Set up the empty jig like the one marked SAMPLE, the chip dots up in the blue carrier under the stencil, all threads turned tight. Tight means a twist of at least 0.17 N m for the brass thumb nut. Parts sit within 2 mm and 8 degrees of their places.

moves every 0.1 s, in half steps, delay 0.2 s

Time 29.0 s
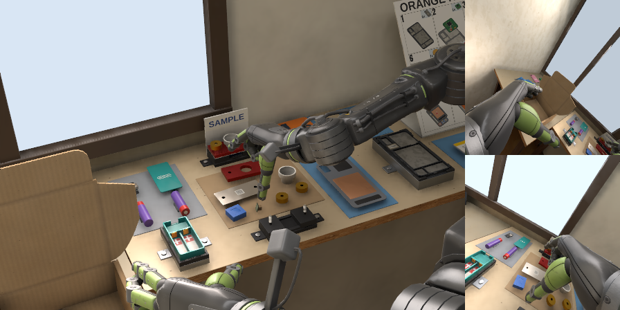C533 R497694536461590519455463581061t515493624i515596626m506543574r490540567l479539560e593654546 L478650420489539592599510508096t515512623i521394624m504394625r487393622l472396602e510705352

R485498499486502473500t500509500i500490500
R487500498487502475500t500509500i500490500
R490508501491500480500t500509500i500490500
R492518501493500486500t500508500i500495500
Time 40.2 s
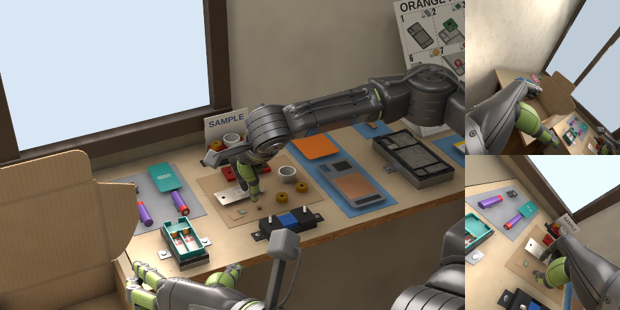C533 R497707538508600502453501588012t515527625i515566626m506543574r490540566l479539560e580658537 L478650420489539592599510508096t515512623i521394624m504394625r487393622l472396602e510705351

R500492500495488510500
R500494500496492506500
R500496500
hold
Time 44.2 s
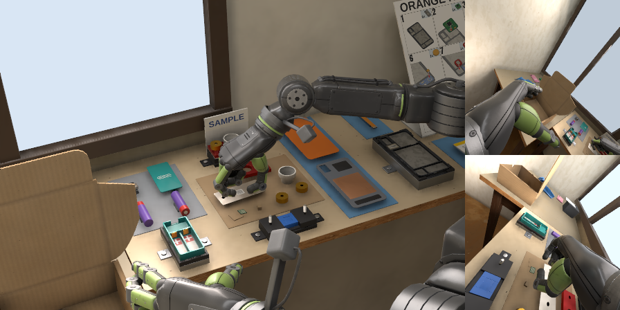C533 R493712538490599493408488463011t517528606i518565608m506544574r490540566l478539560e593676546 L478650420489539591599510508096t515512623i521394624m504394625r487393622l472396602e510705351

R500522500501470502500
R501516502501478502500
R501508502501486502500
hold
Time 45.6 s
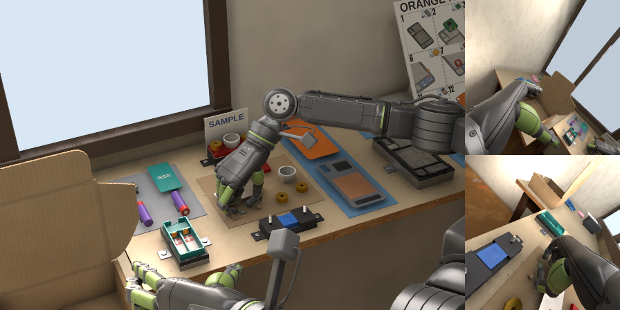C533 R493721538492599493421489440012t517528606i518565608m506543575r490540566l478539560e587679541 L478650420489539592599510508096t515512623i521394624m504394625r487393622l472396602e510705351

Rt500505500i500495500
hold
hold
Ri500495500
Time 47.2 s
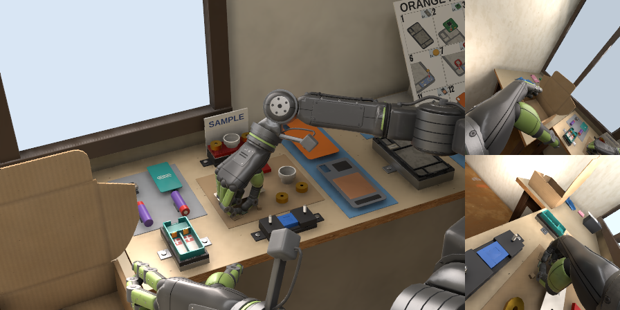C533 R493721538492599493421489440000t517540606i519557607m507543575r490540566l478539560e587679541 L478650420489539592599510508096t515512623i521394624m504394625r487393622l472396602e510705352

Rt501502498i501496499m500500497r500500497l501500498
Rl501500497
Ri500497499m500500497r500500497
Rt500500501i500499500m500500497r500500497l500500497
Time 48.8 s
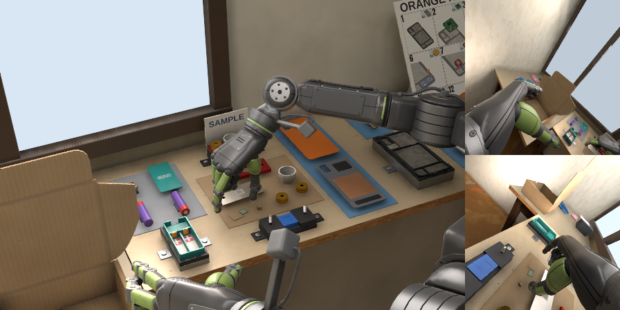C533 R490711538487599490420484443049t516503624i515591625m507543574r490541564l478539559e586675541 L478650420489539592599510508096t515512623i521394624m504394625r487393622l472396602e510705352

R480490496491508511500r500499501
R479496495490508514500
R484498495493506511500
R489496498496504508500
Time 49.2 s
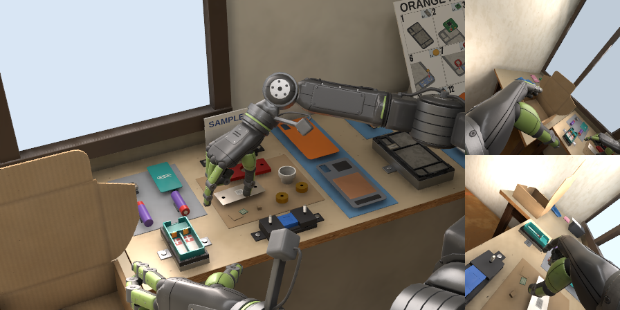C533 R486709537480597486419476447051t515501624i515592625m507543574r490540566l478539559e586675541 L478650420489539592599510508096t515512623i521394624m504394625r487393622l472396602e510705352

R495498498498502505500
hold
hold
hold
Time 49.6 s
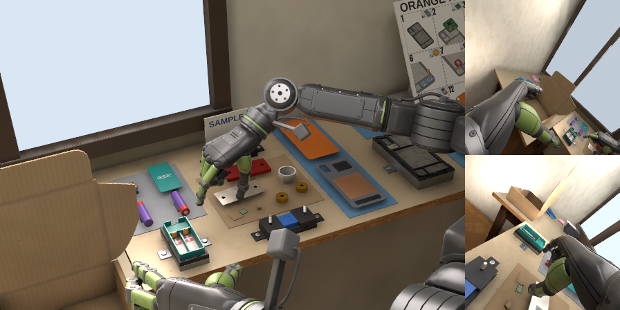C533 R484708536475596484419470450051t515501624i515592625m507543574r490540566l478539559e586678541 L478650420489539592599510508096t515512623i521394624m504394625r487393622l472396602e510705352

hold
R500510500
R500520500
R501524497497502499500
R501518497
R504510494500500500500
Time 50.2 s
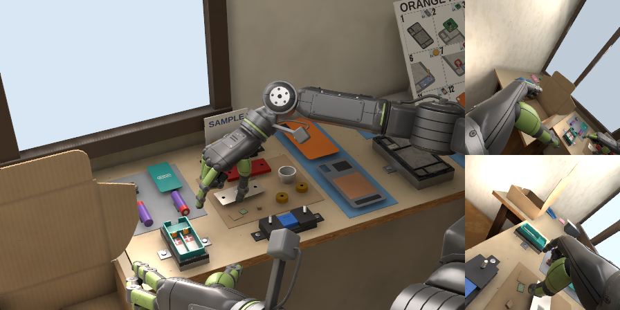C533 R484711536475596484418471450051t515501624i515592625m507543574r490540566l478539559e586680540 L478650420489539592599510508096t515512623i521394624m504394625r487393622l472396602e510705352

R507502491
R511500488
R511500488
R511500488
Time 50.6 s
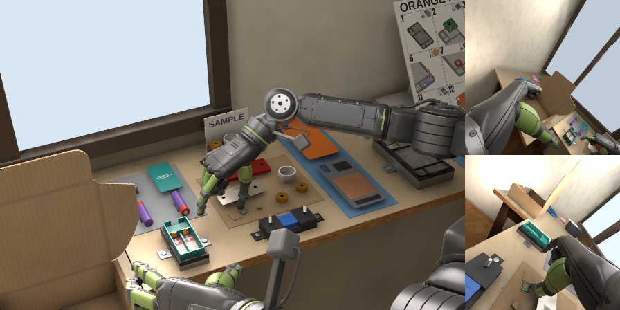C533 R484713535475596484418471451051t514501624i515592625m507543574r490540566l478539559e587681541 L478650420489539592599510508096t515512623i521394624m504394625r487393622l472396602e510705352

R511500488e511500509
R511500488e511498509
R511500488t502500500
R509500489t503500501
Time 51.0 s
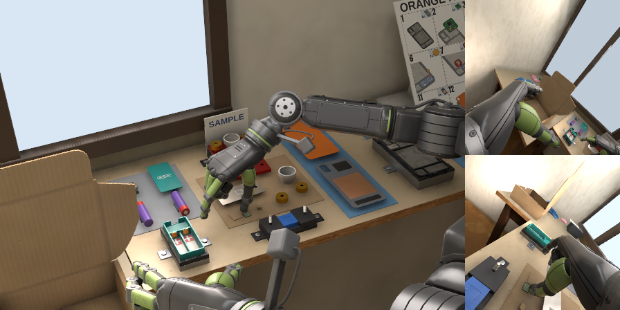C533 R486713532476596484418471451051t513501624i515592625m507543574r490540566l478539559e590681543 L478650420489539592599510508096t515512623i521394624m504394625r487393622l472396602e510705352

R509500489
hold
hold
R502500499t503499500
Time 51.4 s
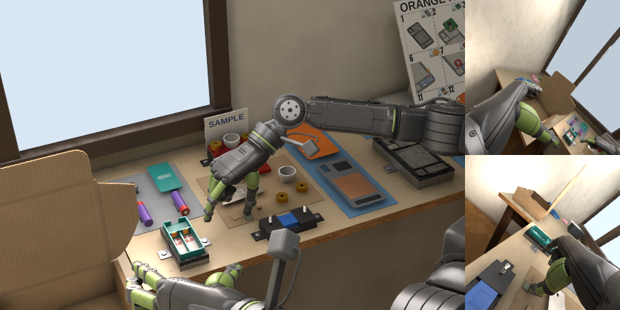C533 R488713530476596484418471451051t514502625i515592625m507543574r490540566l478539559e592682543 L478650420489539592599510508096t515512623i521394624m504394625r487393622l472396602e511705352

Rt504499499
hold
hold
hold
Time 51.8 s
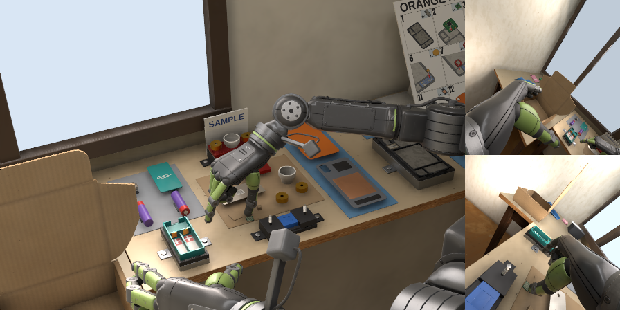C533 R488713530476596484418471451051t515502625i515592625m507543574r490540566l478539559e592682544 L478650420489539592599510508096t515512623i521394624m504394625r487393622l472396602e511705352

hold
R501490504t500502499i500496497
R504484505500502500500t500509494i500488485
R508484506502508495500t499513485i501488483
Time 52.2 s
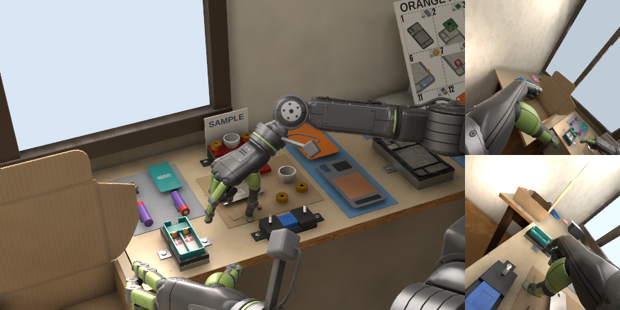C533 R488713530476596484418471451051t517501624i515592625m507543574r490540566l478539559e592682544 L478650420489539592599510508096t515512623i521394624m504394625r487393622l472396602e511705352

R515492506506512487500t499511484i501491487
R521496505509516482500t500510489i501490495
R525500506509518482500t501511495i501490499
R523506507507516485500t501506499i501495500
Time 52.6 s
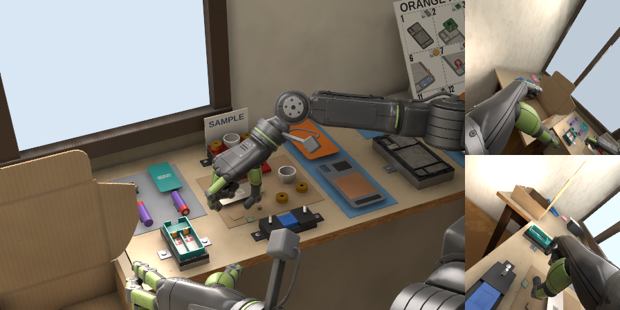C533 R489711530480597487415476454030t516515611i516577609m507543574r490540566l478539559e593679545 L478650420489539592599510508096t515512623i521394624m504394625r487393622l472396602e511705352

R521514505506512487500i500496500
R518520504506510487500i500498500
R516524503505510490500
R511522502504508492500t500504500
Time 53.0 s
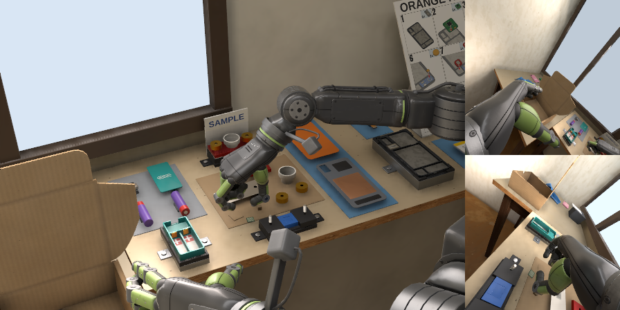C533 R495714532491599494407490464017t517523607i517568608m507543574r490540566l478539559e596675547 L478650420489539592599510508096t515512623i521394624m504394625r487393622l472396602e511705352

R509518501502506495500t500501500i500499500
R506510500t500503499i501496499m500500498r500501498l501500498e496494501
R504502501499500498500t500500499i500499500m499500500r500501500l501500500
Rt500503499i500498499m500500498r500500499l500500499
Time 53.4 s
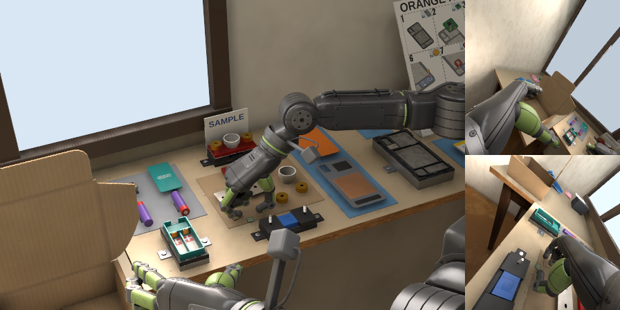C533 R497718532496600497405496468015t517525607i517567608m507543574r490540566l478539559e596675547 L478650420489539592599510508096t515512623i521394624m504394625r487393622l472396602e511705352

Rt500501500i499502500m500500501r500500502l500500501
Rl500500501
hold
Ri500501501
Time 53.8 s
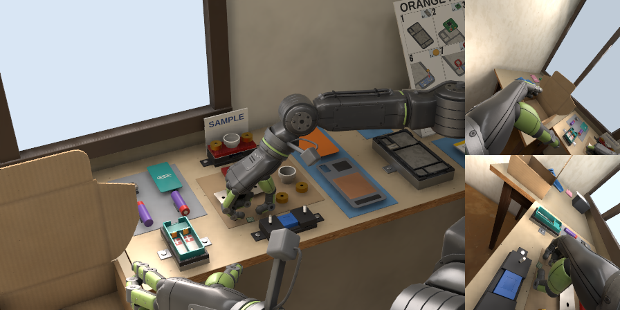C533 R497719532497600497405496469012t517527606i518565607m506543573r490540566l479539559e596674548 L478650420489539592599510508096t515512623i521394624m504394625r487393622l472396602e510705351

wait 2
R502504499501502502500
R501510497503504501500
R502514499502504499500
R502510499
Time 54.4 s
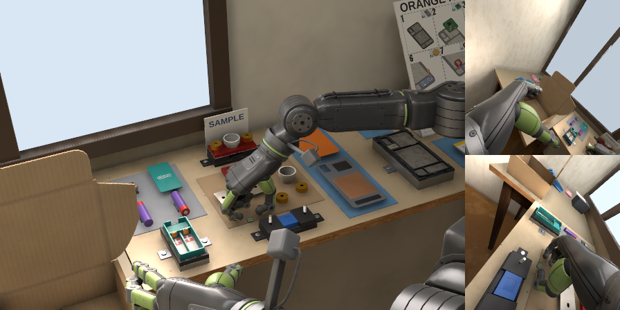C533 R497720532497600498405496470013t517527606i517567608m506543574r490540566l479539559e596675548 L478650420489539592599510508096t515512623i521394624m504394625r487393622l472396602e510705351

R503506501
hold
Rt500504500i500495500
hold
Rt500504500
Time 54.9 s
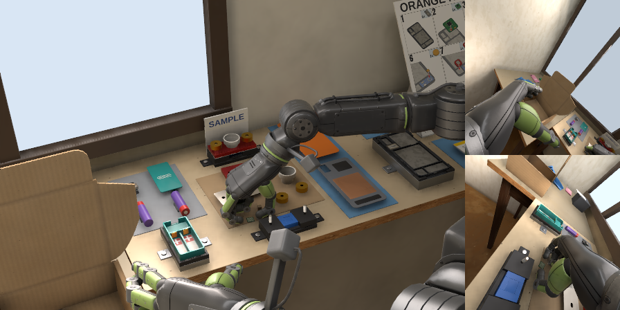C533 R497721532497600498404496471013t517527606i517567608m506543574r490540566l479539559e596675548 L478650420489539592599510508096t515512623i521394624m504394625r487393622l472396602e510705351

Ri501495500
Rt500502500
Rt500502500i500495500
Rt500503500i500496500
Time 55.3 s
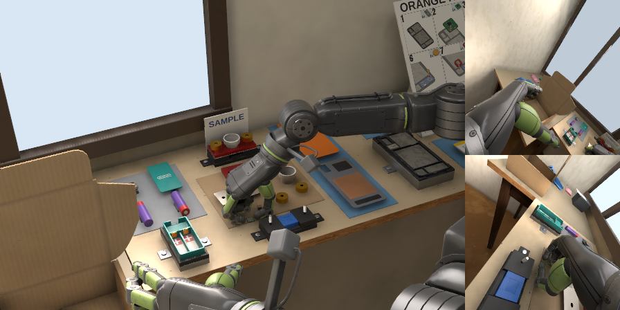C533 R497721532497600498404496471006t517532606i518562607m506543574r490540566l479539559e596675548 L478650420489539592599510508096t515512623i521394624m504394625r487393622l472396602e510705351

Rt500503500i500496500
Rt501499500i500499500
Rt501502498i501497498m500500498r500500498l500500499
Rm500500497r500500497l500500497
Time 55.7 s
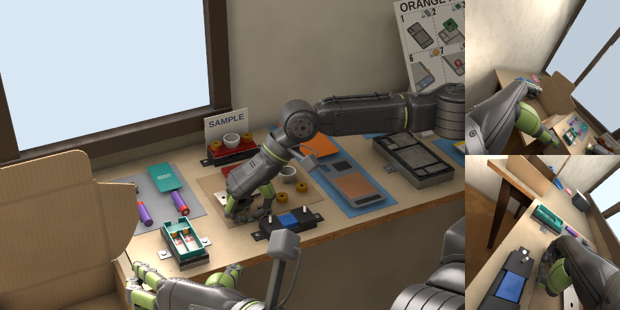C533 R497721532497600498404496471002t517533607i518558608m506543574r490540566l479539559e596675548 L478650420489539592599510508096t515512623i521394624m504394625r487393622l472396602e510705351

Rt500504498i500496498m500500497l501500497
Ri500496499m500500497r500500497
Rm500500497r500500497l501501498
Rm500500497l500500498
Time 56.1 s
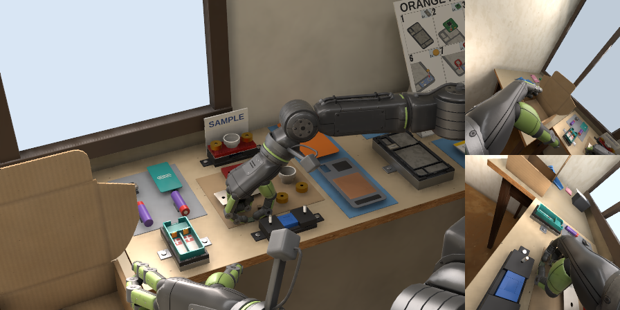C533 R497721532497600498404496471002t518533606i518558607m506543571r491540563l479539557e596675548 L478650420489539592599510508096t515512623i521394624m504394625r487393622l472396602e510705351

R500500500m500500497r499500497l500500498
R502492499
R504484499500502500500i501496498m500501498r500501498l500501498
R506482500500512500500
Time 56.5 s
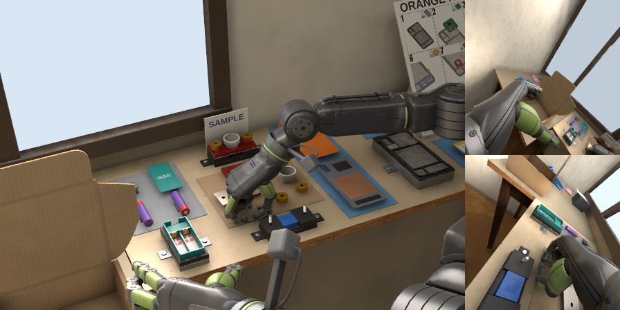C533 R497721532497600498404497471002t518533606i518558608m507543567r490540560l479540554e596675548 L478650420489539592599510508096t515512623i521394624m504394625r487393622l472396602e510705351

R510484499500520500500
R514484497501528502500m500500499r499501499l500501499
R515480495501534502500
R517480494500536500500
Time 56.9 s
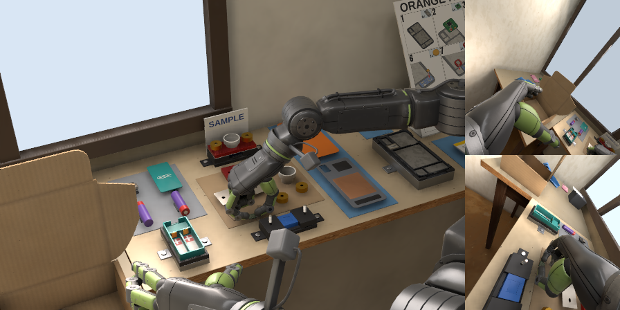C533 R499718532497600498402497481003t518534606i519558608m507544566r490541559l479541553e599672549 L478650420489539592599510508096t515512623i521394624m504394625r487393622l472396602e510705351

R517480494500536500500e511472507
R518484496498536501500
R516486497498536501500
R517490494499536498500
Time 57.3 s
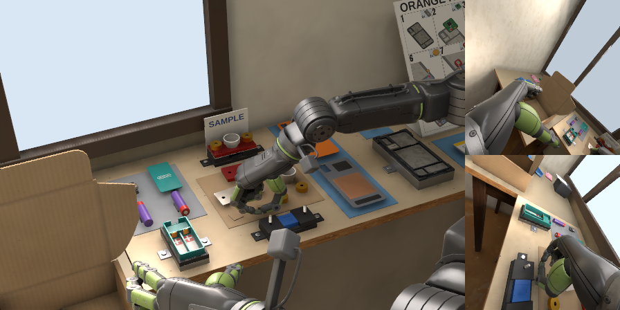C533 R502715530497600499400497503003t518534606i519558608m507544565r490542558l478541552e601669551 L478650420489539592599510508096t515512623i521394624m504394625r487393622l472396602e510705351

R517492494500536500500
R517496494500536500500
R518498496500536500500
R517498494500536500500
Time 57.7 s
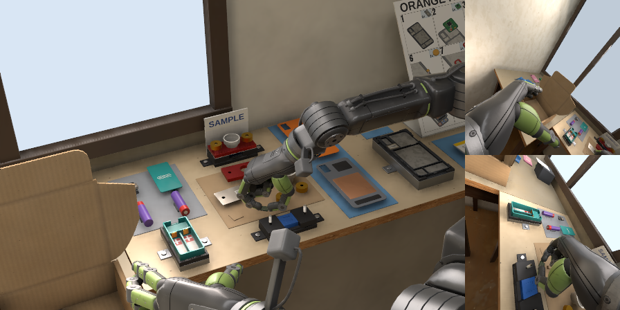C533 R505713529497600499406497533003t518534606i519558608m507544565r490542558l478541552e602666551 L478650420489539592599510508096t515512623i521394624m504394625r487393622l472396602e510705351

R517500494500536500500e485488494
R517500494499536498500e483488493
R518502496499536498500
R518504496500536500500
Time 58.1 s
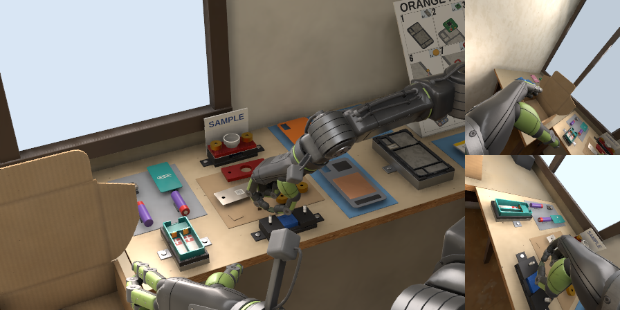C533 R509713528497600500418498557003t518534606i519558608m507544565r490542558l478541552e599664550 L478650420489539592599510508096t515512623i521394624m504394625r487393622l472396602e510705351

R518504496500536500500
R517504494500534500500
R515504495500532500500
R514504497500530500500
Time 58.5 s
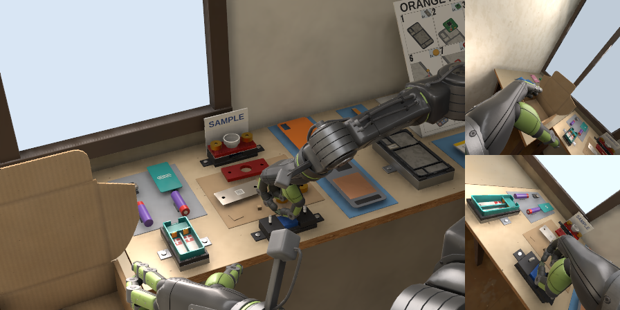C533 R512714527498600500434499575003t518534606i519558608m507544565r490542558l478541552e597665549 L478650420489539592599510508096t515512623i521394624m504394625r487393622l472396602e510705351

R512504498499526498500
R510502499499518498500
R508502497500512500500
hold
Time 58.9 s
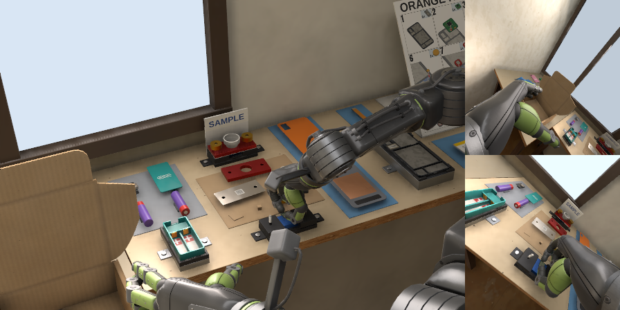C533 R515716526498600500453499588003t518534606i519558608m507544565r490542558l478541552e593666546 L478650420489539592599510508096t515512623i521394624m504394625r487393622l472396602e510705351

hold
R501498502
hold
hold
hold
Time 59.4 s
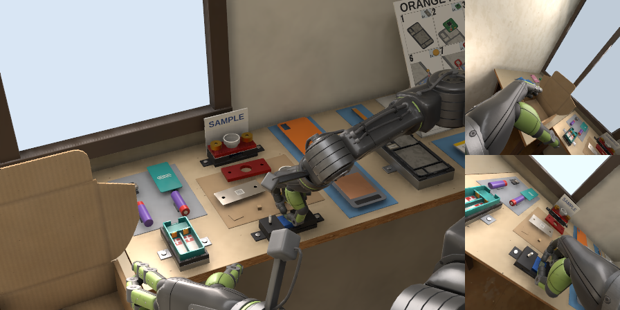C533 R516716526498600500456499590003t518534606i519558608m507544565r490542558l478541552e592667546 L478650420489539592599510508096t515512623i521394624m504394625r487393622l472396602e510705351

hold
R501500502
R501502502499502498500
R501506502
R503510501500500500500
Rt500502499i501495497r500501499e500498500
hold
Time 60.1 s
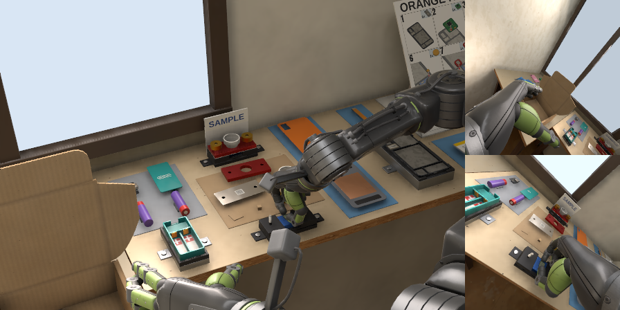C533 R515717526499600500457500590003t518534606i519558608m507544565r490542558l478541552e592668546 L478650420489539592599510508096t515512623i521394624m504394625r487393622l472396602e510705351

hold
hold
hold
hold
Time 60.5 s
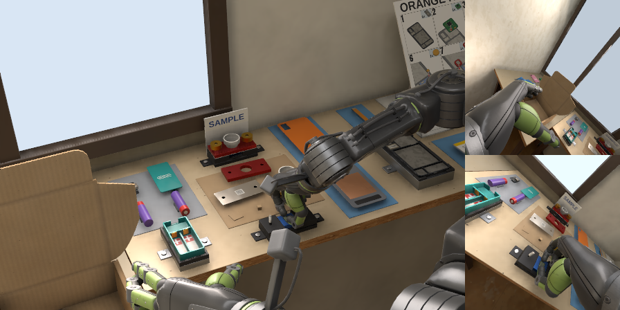C533 R516717526499600500457500590003t518533607i519558607m507544565r490543557l478541552e592667546 L478650420489539592599510508096t515512623i521394624m504394625r487393622l472396602e510705352

hold
hold
Ri500496498
Rt500501499i500498499
Rt500499500i500501500
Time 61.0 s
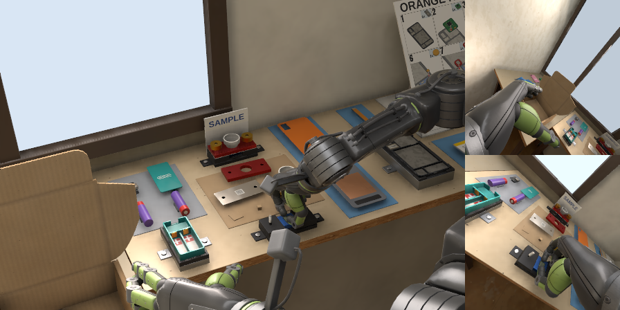C533 R516717526499600500457500590003t518533607i519558607m507544565r490543557l478541552e592667546 L478650420489539592599510508096t515512623i521394624m504394625r487393622l472396602e510705352

Rt500497501i500503500
Rt500495501i500505500
Rt500495501
hold
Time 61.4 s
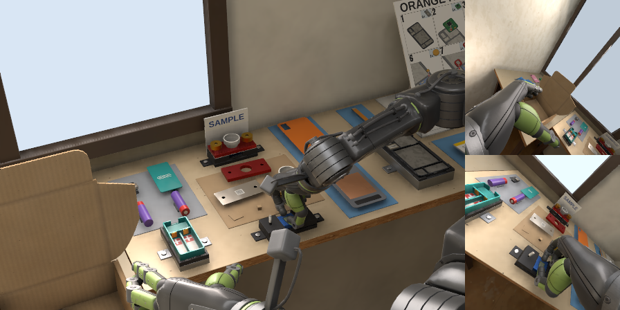C533 R515717526499600500457500590005t518532607i519560607m507544565r490543557l478541552e592667546 L478650420489539592599510508096t515512623i521394624m504394625r487393622l472396602e510705352

Rt500498500
hold
R501494502
R501486502
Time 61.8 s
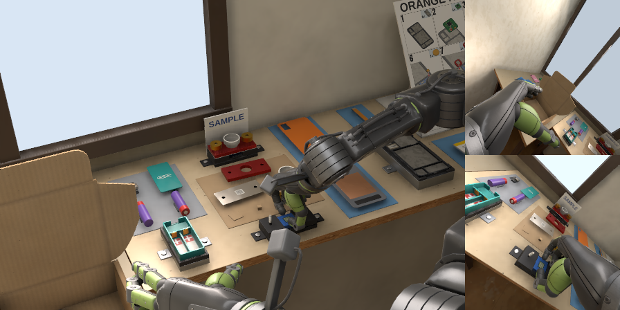C533 R516717526499600500457500590010t518528607i519563607m507544565r490543557l478541552e592667546 L478650420489539592599510508096t515512623i521394624m504394625r487393622l472396602e510705352

R501480502t500501500i500501500m500500502r500500502l500500502
R502480499i499501500m500499505r500498504l501498503
R502486499i499501500m500500506r500500504l501498503
Rm500500506r500499505l500499502
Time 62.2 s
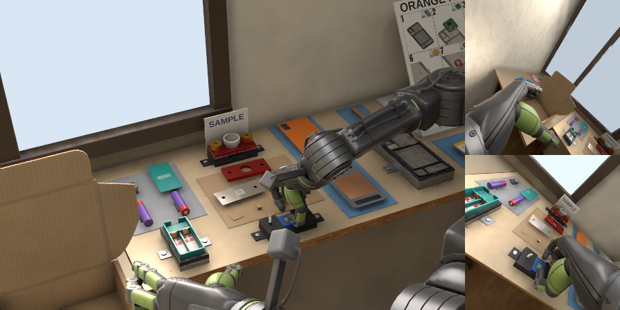C533 R515714526499600500457500590010t518529607i518564608m507544567r490542559l478541554e592665546 L478650420489539592599510508096t515512623i521394624m504394625r487393622l472396602e510705352

Rm500500504r500499505l500500502
R501498502
Rm500500501l500500502
Rm500500501
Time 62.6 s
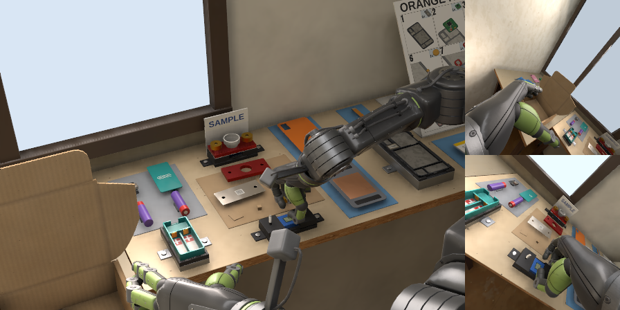C533 R515714526499600500457500590010t518529607i518564608m507543573r490540565l478540557e592665546 L478650420489539592599510508096t515512623i521394624m504394625r487393622l472396602e510705352

Rl500500502
hold
Rt500498500i500503500l501500501
R493498511t498487502i498514501
R480498528498500505500i498514501
R463498547496500508500t498490501
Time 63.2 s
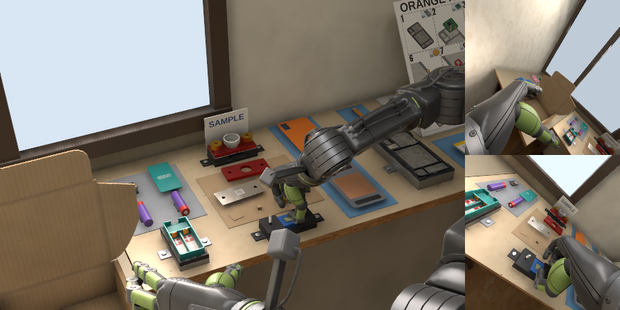C533 R515714527499600500457500590016t517525607i517569608m507543574r490540566l479540559e592665546 L478650420489539592599510508096t515512623i521394624m504394625r487393622l472396602e510705352

R451500561494500508500e497500499
R445502568493498511500
R444506570494498513500
R449510562495500510500
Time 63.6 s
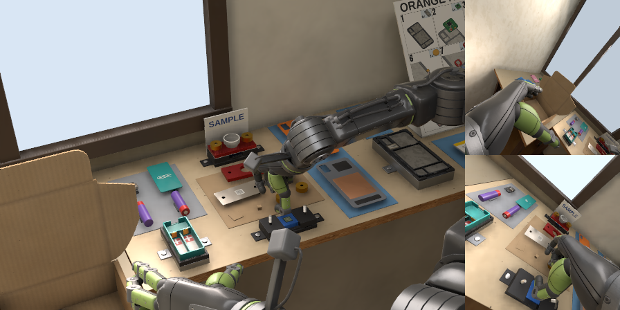C533 R504714538493600496456501590031t515515608i516579609m507543574r490540566l479540559e592666546 L478650420489539591599510508096t515512623i521394624m504394625r487393622l472396602e510705351

R457514553497500510500
R469512538496500508500
R481508525498500505500
R489504512
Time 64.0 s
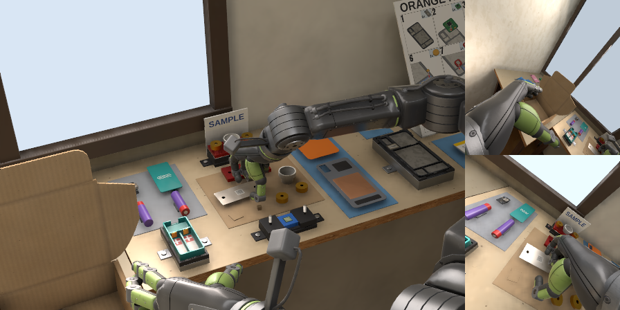C533 R495716549487599493456501590031t515515608i516579609m507543574r490540566l479540559e589669544 L478650420489539591599510508096t515512623i521394624m504394625r487393622l472396602e510705351

hold
R503498501501500502500
R503498501
hold
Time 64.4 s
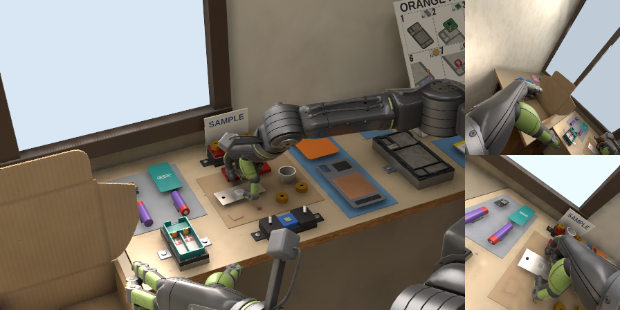C533 R493717551486599492456501590031t515515608i516579609m507543574r490540566l479540559e588670543 L478650420489539592599510508096t515512623i521394624m504394625r487393622l472396602e510705351

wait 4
R502498499
hold
hold
R502508499
R502518499t501504498i501495499
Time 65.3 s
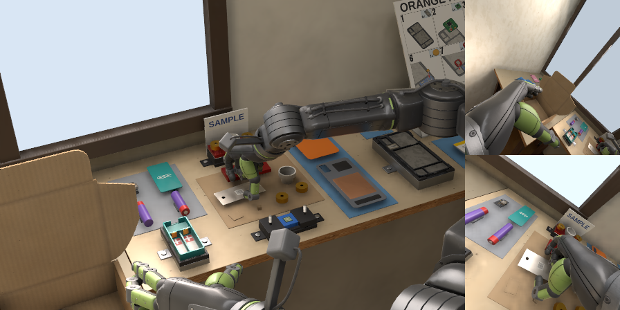C533 R493717551485599492456501590031t515515608i516579609m507543574r490540566l479540559e588670543 L478650420489539592599510508096t515512623i521394624m504394625r487393622l472396602e510705351

R502516499
hold
hold
Rt500503499i500497499m500500499r500500499l500500499
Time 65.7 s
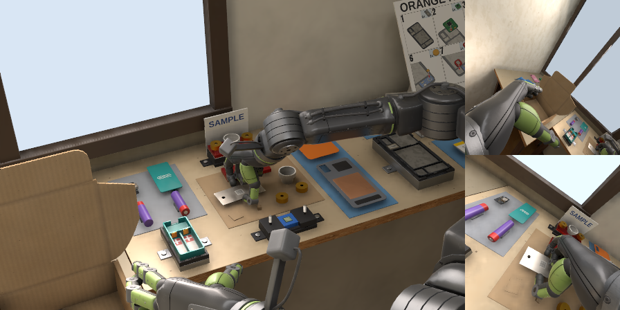C533 R493720551485599492456501590025t516518607i517574608m507543574r490540566l479540559e588672543 L478650420489539592599510508096t515512623i521394624m504394625r487393622l472396602e510705351

Rt500504499i500496499m500500497r500500497l500500497
hold
Rt500504500m500500497r500500497l501501498
Rm500500497r500500497l501501498
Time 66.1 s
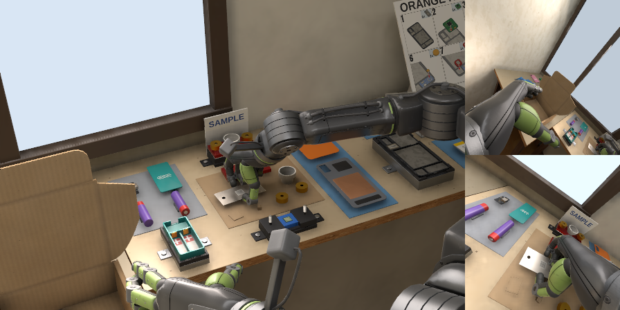C533 R493720551485599492456501590023t516520606i517573607m507543572r490540564l478540557e588672543 L478650420489539592599510508096t515512623i521394624m504394625r487393622l472396602e510705351

Rm500500497l500501498
Rm500500497r500500497l500500498
hold
Rm500500497r500501498l500501498
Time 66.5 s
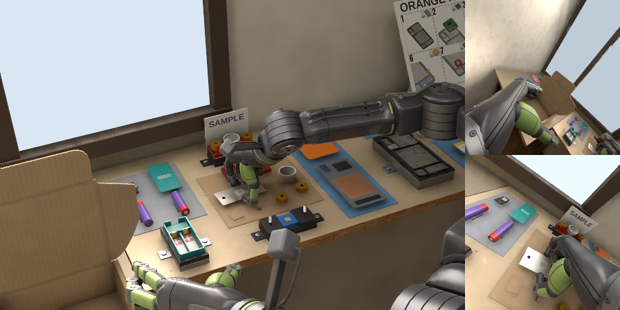C533 R493720551485599492456501590023t516520607i517573607m507543568r490540561l479541554e588672543 L478650420489539592599510508096t515512623i521394624m504394625r487393622l472396602e510705351

hold
hold
Rm500501499r500501499
R501500502
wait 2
R504492499e498488501
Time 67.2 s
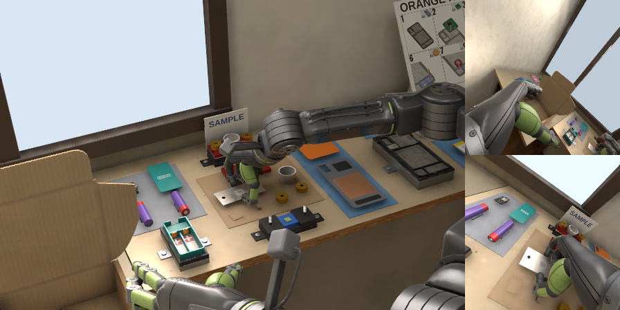C533 R493720551485599492456501590023t516520607i517573607m507544564r490542558l478542552e588672543 L478650420489539592599510508096t515512623i521394624m504394625r487393622l472396602e510705351

R507480496
R519464481500502500500
R530454464
R541450452500504500500
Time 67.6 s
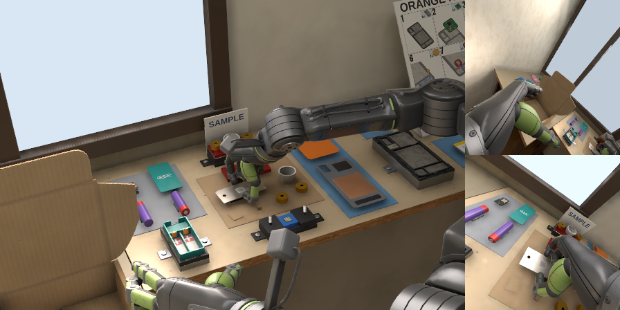C533 R494718550485599492456501590023t516521607i517573607m507544564r490542558l478542552e589670544 L478650420489539592599510508096t515512623i521394624m504394625r487393622l472396602e510705351

R549456447500506500500
R553474439501506502500e519482512
R556494436
R553508439500504500500
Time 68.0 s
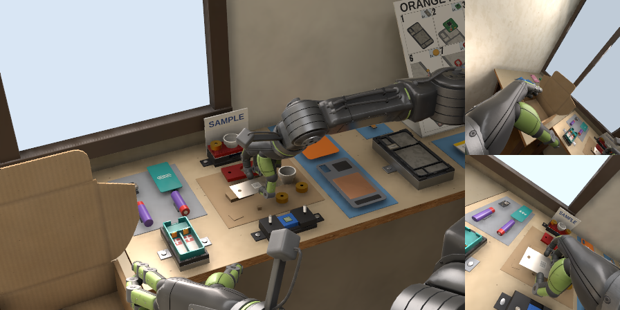C533 R504708538484598493460500592023t516521607i517573607m507544564r490542558l478542552e594665547 L478650420489539592599510508096t515512623i521394624m504394625r487393622l472396602e510705351

R547514446500506500500
R535514460
R523510475499502498500
R511504490
